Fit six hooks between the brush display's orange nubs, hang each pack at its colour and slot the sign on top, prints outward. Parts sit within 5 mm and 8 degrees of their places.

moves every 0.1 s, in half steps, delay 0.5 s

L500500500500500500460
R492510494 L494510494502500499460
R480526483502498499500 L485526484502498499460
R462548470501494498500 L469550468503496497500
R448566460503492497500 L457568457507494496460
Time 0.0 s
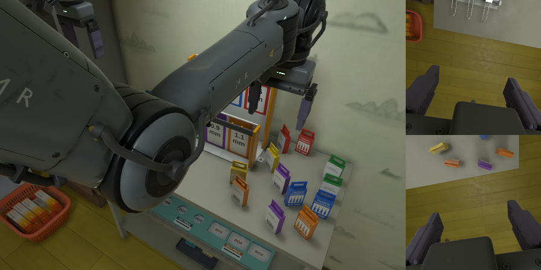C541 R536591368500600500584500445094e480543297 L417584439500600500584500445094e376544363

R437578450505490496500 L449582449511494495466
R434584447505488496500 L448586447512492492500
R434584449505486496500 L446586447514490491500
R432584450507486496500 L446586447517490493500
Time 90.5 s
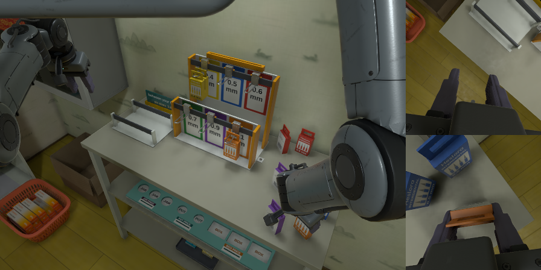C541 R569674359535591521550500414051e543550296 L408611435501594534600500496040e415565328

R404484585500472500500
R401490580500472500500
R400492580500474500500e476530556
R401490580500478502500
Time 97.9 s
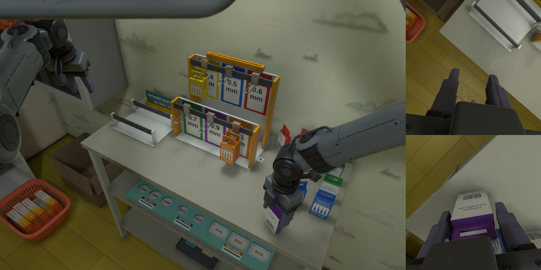C541 R549675364500600500455500590058e584548323 L408611435501594534600500496040e415565328

R500500500500500500497
hold
hold
R497480503500506500500
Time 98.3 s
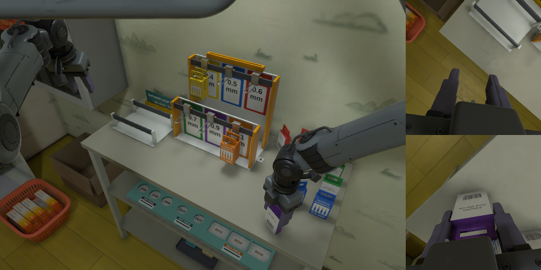C541 R549675364500600500455500590052e584548323 L408611435501594534600500496040e415565328

R491458510498516501500e507486481
R479446528495534503500e491498479
R460444546493550504500e468514480
R451450556491562502500
R449460557492570500500
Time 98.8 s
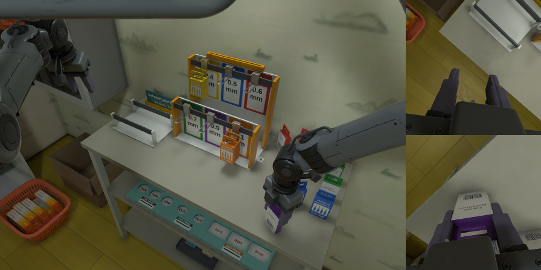C541 R549675364500600500455500590051e584548323 L408611435501594534600500496040e415565328

R447468555494572499500
R448474553494572499500
R448480551494574499500
R446484550495574497500
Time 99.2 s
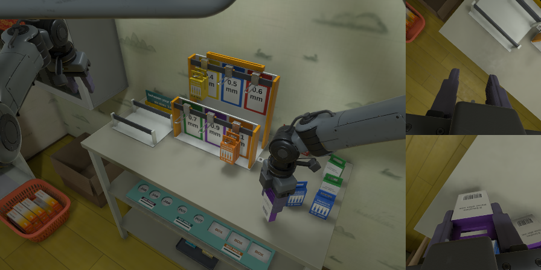C541 R544664370497600497479502598051e582548318 L408611435501594534600500496040e415565328

R445488548495574495500
R445492546495574495500
R444496544495572495500
R441500545498572493500
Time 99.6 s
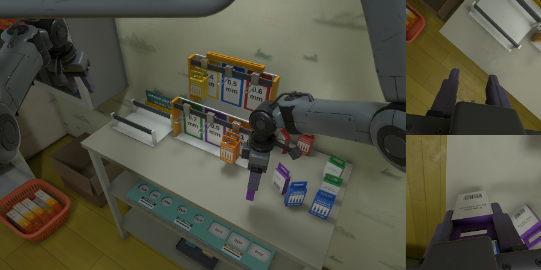C541 R532656382495600494533508594051e563557316 L408611435501594534600500496040e415565328

R441506547498574491500
R441510547500574494500
R441514553501572494500
R444518558502570492500
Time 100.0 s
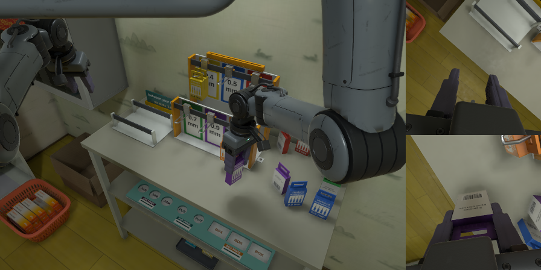C541 R520653393494600493580509560051e545563318 L408611435501594534600500496040e415565328

R449518570504566493500
R455516573506560493500
R466510564505546495500
R478506548505528497500
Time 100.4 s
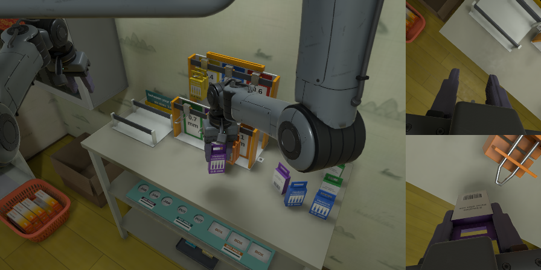C541 R507654403495600494600505507051e537566327 L408611435501594534600500496040e414565328

R492504525502512499500
hold
hold
hold
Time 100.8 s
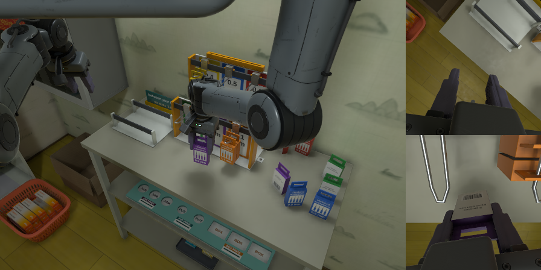C541 R495659418498600498590500457051e528568342 L408611435501594534600500496040e414565328

hold
R507500512
R515502524500500498500
R519504532
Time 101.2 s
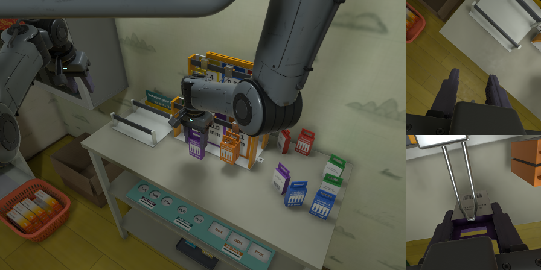C541 R492659424500600500584500445051e524568349 L408611435501594534600500496040e415565328

R521506532
R524504535
R525502539
R520502534
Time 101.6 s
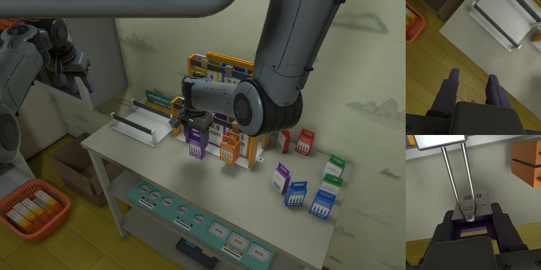C541 R493660425500600500584500445051e524568349 L408611435501594534600500496040e415565328

R515502524
R509502513
hold
R500502500
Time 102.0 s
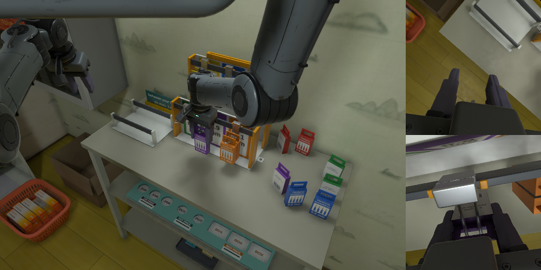C541 R498661433501600500584500445051e524568355 L408611435501594534600500496040e415565328

hold
R500500502
hold
R500500500502502500517
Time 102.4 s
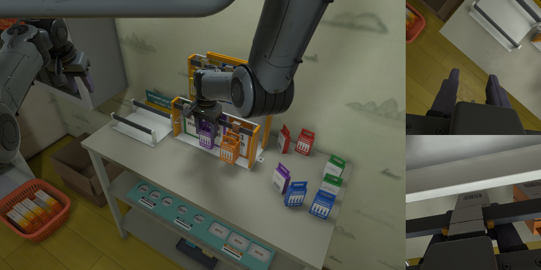C541 R501661438500600500584500445051e524567360 L408611435501594534600500496040e415565328

hold
R500500500500500500500
hold
hold
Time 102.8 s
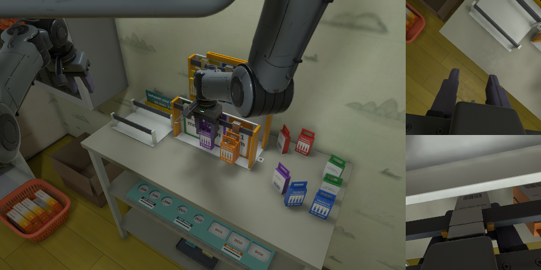C541 R501661438501600500584500445051e524567360 L408611435501594534600500496040e415565328

hold
hold
hold
R488490481
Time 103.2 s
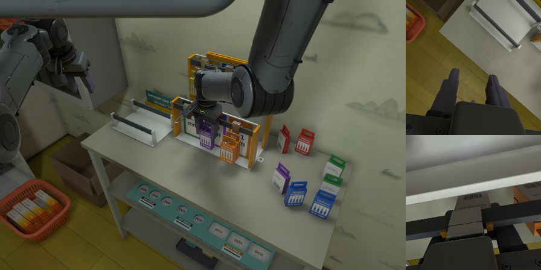C541 R501661439500600501583500445053e524567360 L408611435501594534600500496040e415565328

R475478461500502500497
R463466435500512498500
R460454422501526496500
R476450416501540494497
R500452419501550494500
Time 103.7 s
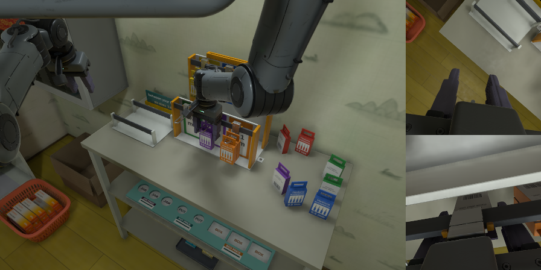C541 R501661438500600501583500445068e524567360 L408611435501594534600500496040e415565328

R535460428501556494500
R564470442504562493500
R583480457504568493500
R593490468502570492500
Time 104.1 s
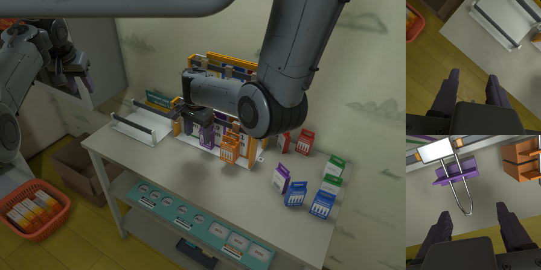C541 R493652423502600502575499434062e526568348 L408611435501594534600500496040e415565328

R595498476502572490500
R592502480502574490500
R589506481500572492500e501498488
R589510483500572492500e494500492
